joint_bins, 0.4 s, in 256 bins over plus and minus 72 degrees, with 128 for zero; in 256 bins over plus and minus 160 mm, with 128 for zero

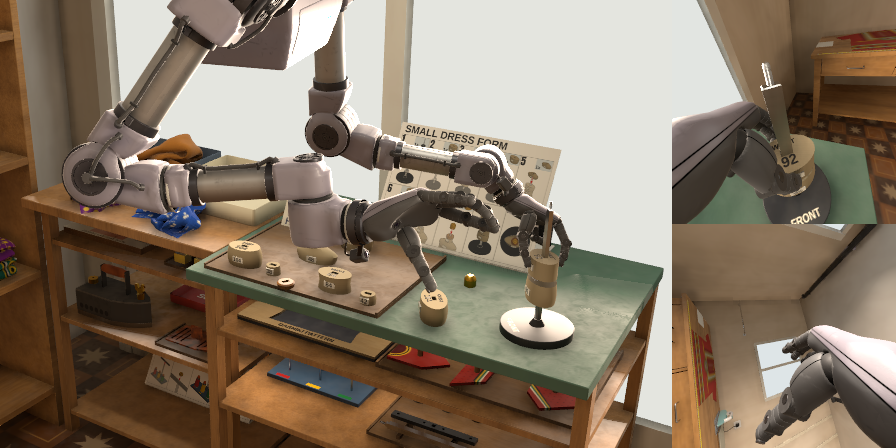R joints -40 14 138 97 17 -132, 381 -298 401, 80 -52 -32, 58 49 65, 96, tips 15 -12 123, 26 105 124, 5 106 125, -16 106 122, -40 102 103. L joints -6 6 91 13 -42 28, 474 269 159, 16 -40 -90, -92 -39 0, 47, tips 15 -16 124, 23 -78 125, 5 -78 125, -12 -43 56, -28 -40 50. Torso joints 711. Base. Camera 526 -1415 896, -26 89 -38, 96 28 2

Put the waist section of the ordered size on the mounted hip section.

128 128 128 128 128 128 255 128 128 128 128 128 128 128 128 128 128 128 128 128 128 128 129 128 125 129 130 127 141 125 154 134 129 113 130 128 113 131 128 128 128 128 128 128 128 128 128 128
